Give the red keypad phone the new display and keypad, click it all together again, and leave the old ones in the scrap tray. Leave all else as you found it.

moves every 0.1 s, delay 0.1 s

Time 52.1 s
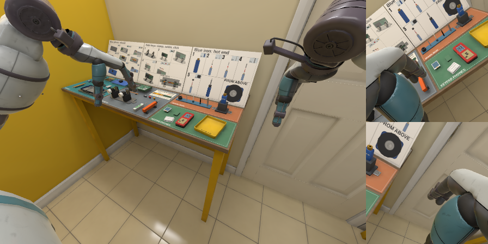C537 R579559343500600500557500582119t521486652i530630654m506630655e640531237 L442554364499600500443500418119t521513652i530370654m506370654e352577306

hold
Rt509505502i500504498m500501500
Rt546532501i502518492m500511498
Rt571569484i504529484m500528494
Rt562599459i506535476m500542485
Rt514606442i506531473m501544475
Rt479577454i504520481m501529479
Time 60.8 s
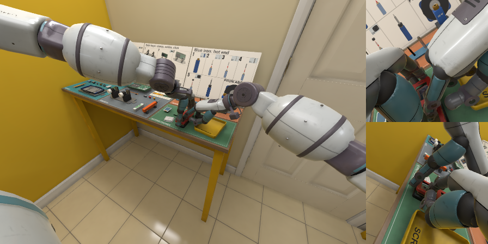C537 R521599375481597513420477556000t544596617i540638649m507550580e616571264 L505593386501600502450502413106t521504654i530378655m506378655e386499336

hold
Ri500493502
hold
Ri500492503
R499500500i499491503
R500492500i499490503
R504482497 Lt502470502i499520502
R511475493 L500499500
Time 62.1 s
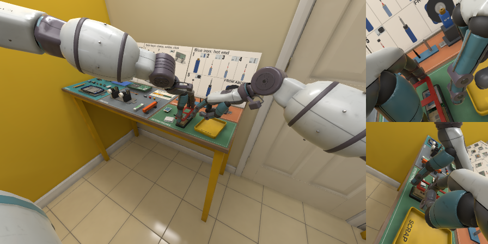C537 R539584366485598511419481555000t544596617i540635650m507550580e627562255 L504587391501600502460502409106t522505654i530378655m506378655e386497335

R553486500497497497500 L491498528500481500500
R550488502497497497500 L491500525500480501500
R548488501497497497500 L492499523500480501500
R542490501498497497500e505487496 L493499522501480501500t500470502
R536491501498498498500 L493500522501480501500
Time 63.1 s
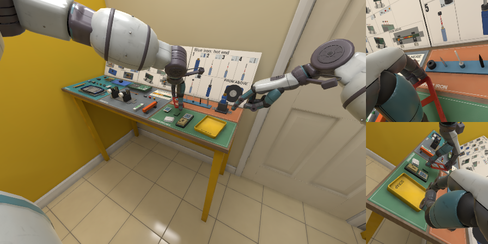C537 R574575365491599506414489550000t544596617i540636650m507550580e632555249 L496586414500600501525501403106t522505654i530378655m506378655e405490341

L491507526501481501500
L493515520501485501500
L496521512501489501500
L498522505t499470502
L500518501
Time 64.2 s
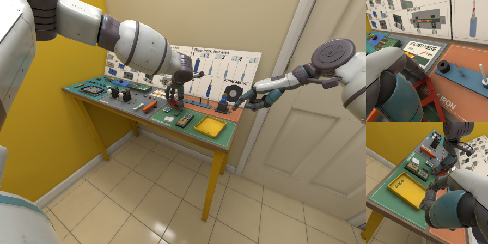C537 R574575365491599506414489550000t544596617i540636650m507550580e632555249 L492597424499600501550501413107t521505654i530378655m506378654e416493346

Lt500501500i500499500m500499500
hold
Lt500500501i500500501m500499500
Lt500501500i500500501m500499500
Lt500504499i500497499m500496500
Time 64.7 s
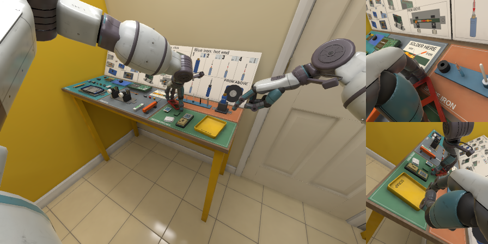C537 R574575365491599506414489550000t544596617i540636650m507550580e632555249 L492597424499600501550502413111t521507654i530375655m506375654e416493346

Lt500507498i500495498m500493500
Lt500509497i500494498m500494500
Lt500507498m500498500
Lt500505498i500496499
Lt500501500
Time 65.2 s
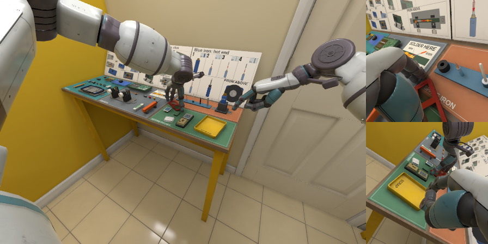C537 R574575365491599506414489550000t544596617i540636650m507550580e632555249 L492597424499600501550502413119t521516651i530370653m505369654e416493346

Lt500498501
hold
hold
hold
L500497500
L500489500
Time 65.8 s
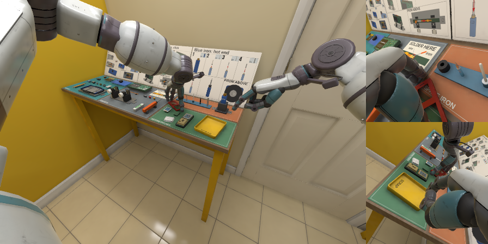C537 R574575365491599506414489550000t544596617i540636650m507550580e632555249 L492596424499600501550502413119t521514652i530370654m505369654e416493346

L500482500
L500479500
L500483500
L500491500
L500498500
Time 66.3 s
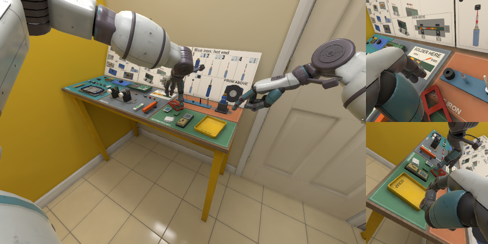C537 R574575365491599506414489550000t544596617i540636650m507550580e632555249 L492589424499600501550502413119t521514652i530370654m505369654e414490345

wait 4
L500499499
hold
hold
hold
Lm500501500
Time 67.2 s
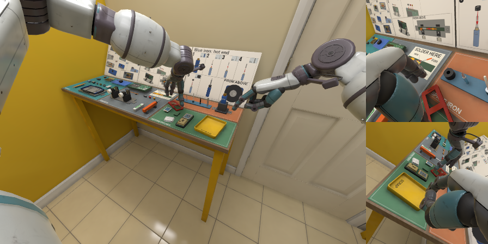C537 R574575365491599506414489550000t544596617i540636650m507550580e632555249 L492588423499600501550502413119t521514652i530370654m505369654e414490344

Li498500500m500515501
Li495500500m501552485
Li493500499m502570456
Li494500499m502554446
Lm502523460
Li499500500
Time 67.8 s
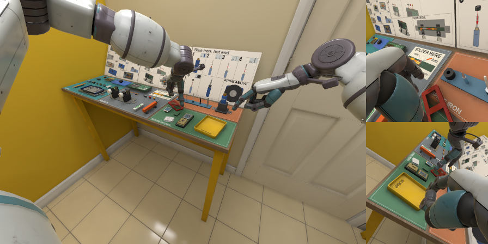C537 R574575365491599506414489550000t544596617i540636650m507550580e632555249 L492588423499600501550502413086t521514652i522370653m508445602e414490344

Lm501502492
Lm500500494
hold
hold
hold
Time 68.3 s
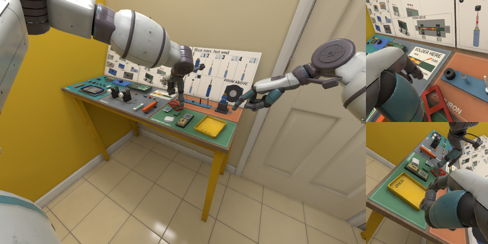C537 R574575365491599506414489550000t544596617i540636650m507550580e632555249 L492588423499600501550502413085t521514652i522371653m508445593e414490344

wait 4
L502500490500504500500t500495502i500507502
L504501480500509500500t500491502i500511502
L506501473500514500500t500489501i500513501
L506502472500518499500t500489500i500511500
L506502472500520499500t500492500i500510500
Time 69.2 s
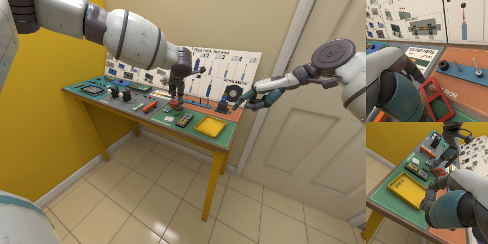C537 R574575365491599506414489550000t544596617i540636650m507550580e632555249 L494588414499600502533502406067t521503655i522385654m508445593e407490342

L504502474499520500500i500510500
L505501476499520500500t500498498i500511495
L505501476499520499500t500494499i501511489
L505502477499520499500t500491500i502510485
L504502477499520500500t500491498i502506488
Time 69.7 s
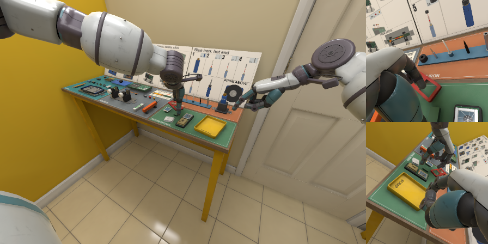C537 R574575365491599506414489550000t544596617i540636650m507550580e632555249 L497589401500600502498502400048t522493653i523404644m508445593e394493337

L504502477500520500500t500490492i501503492
L504502476500520499500t502489484i501502496
L505501474499520499500t502489483
L506502473499519499500t501496491
L506505473499517500500t500497496i499499500
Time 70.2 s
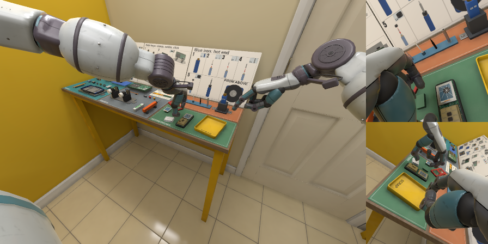C537 R574575365491599506414489550000t544596617i540636650m507550580e632555249 L500590387500600502461502408030t524477636i525408635m508445593e383498333

L505510475499515500500t500499501i500503499m500500499
L504513483499509500500t500500499i500500499m500501500
L501513493499504499500i500501500m500500501
L500509498t501499497i500499500m500500501
hold
